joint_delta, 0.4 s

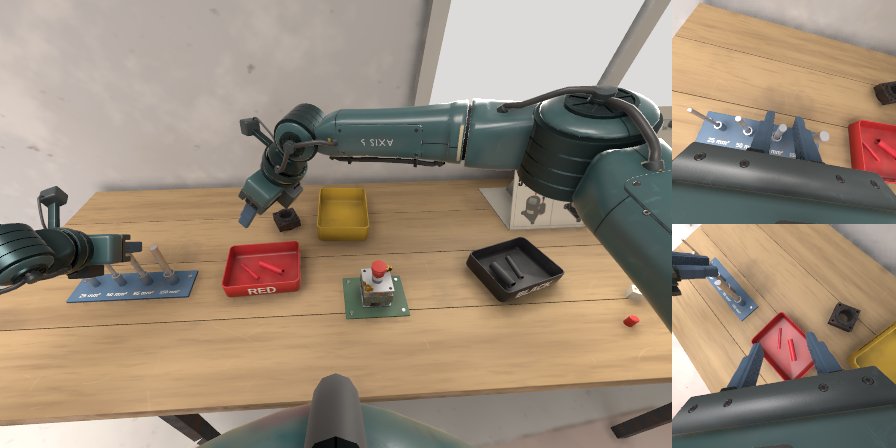R joints 97 3 -102 74 -83 48 7, 532 148 182, 24 50 -84, 90 -44 -1, 60. L joints 19 81 -33 115 -139 46 -130, 498 412 115, 71 6 -70, 6 -100 -2, 27. Torso joints 390. Base. Head 0 42. Camera 113 0 524, 74 0 -67, 0 -100 0

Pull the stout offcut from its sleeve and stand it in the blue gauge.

R499500500499500499500500 L558537536529603560454533 B500500500
